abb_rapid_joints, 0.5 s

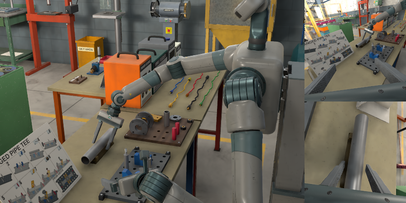R joints 72 25 -99 60 -90 42 -59, 792 -143 27, 29 34 -89, 95 -1 31, 68. L joints -14 30 48 123 -83 87 -44, 428 425 261, 65 -65 -41, -71 -71 0, 128. Torso joints 845. Base. Camera -8 1430 986, 29 -88 -38, -95 -31 -1
T_ROB_R: MoveAbsJ [71.5,25.4,-98.7,60.4,-89.5,41.5,-59.4], vmax, fine, tool0;
T_ROB_R: g_MoveTo 67.9;
T_ROB_L: MoveAbsJ [-13.8,30.4,48.5,123.5,-83.4,87.5,-44.3], vmax, fine, tool0;
T_ROB_L: g_MoveTo 128.0;
Set_torso [845.2];
Set_base [0.0,0.0,0.0];

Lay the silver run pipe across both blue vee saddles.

T_ROB_R: MoveAbsJ [71.5,25.2,-98.6,60.0,-89.3,41.7,-59.7], vmax, fine, tool0;
T_ROB_R: g_MoveTo 37.7;
Set_base [0.0,-0.1,0.0];
